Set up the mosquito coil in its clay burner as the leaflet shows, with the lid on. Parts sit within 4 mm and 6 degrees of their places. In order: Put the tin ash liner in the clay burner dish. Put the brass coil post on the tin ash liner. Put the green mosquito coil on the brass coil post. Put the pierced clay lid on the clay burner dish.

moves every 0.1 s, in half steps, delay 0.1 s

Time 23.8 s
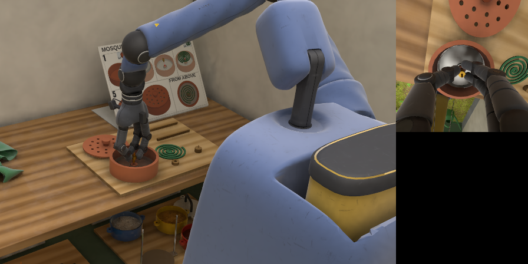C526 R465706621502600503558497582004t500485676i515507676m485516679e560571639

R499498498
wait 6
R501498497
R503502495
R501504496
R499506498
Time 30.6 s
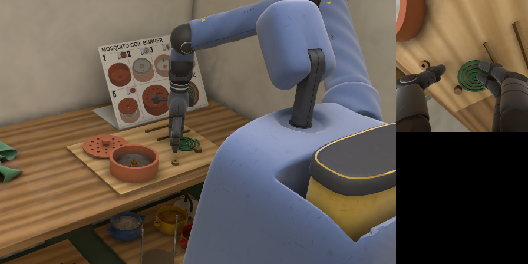C526 R498711660500600500495500600073t500452677i515547678m485546678e599582651

R507496508e494488494
hold
R499496498500500500500
hold
hold
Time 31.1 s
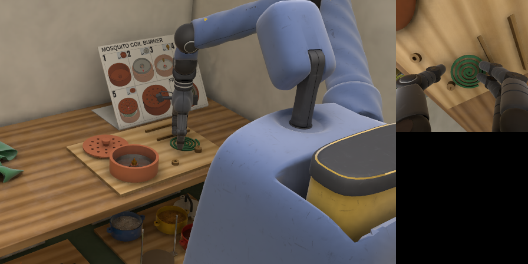C526 R501711664500600500493500600073t500452677i515547678m485546678e599579649

hold
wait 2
R502496499500502500500
R506496504500506500500
R514496517500508500500
R518498524500510500500
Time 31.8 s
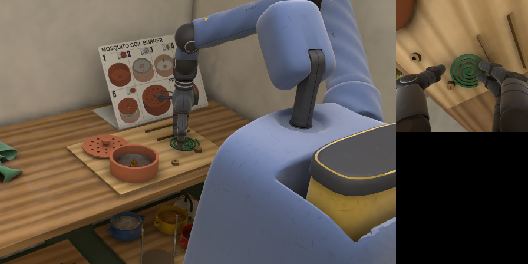C526 R502711665500600500495500600073t500452677i515547678m485546678e601579650

R514500518502508499500
R509502508502506499500
R503500501
hold
hold
